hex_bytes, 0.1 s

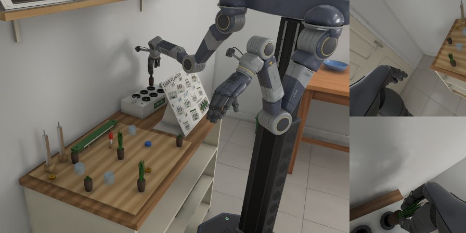R -112 651 1892, 0 100 0, -14 0 99, 13, tips 15 30 124, 24 57 126, 7 59 125, -10 41 61, -21 40 55. L 182 451 945, 0 100 0, 81 0 59, 96, tips 15 12 123, 21 -106 124, 4 -106 125, -13 -107 122, -28 -104 102. Base. Camera 835, 2 45 89, 100 -5 0

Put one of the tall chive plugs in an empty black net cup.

7FA810870800800800FFF800800800800800800800800800800800800800800800800800800800800800000800800800800800800800800800800800800800800800800800800
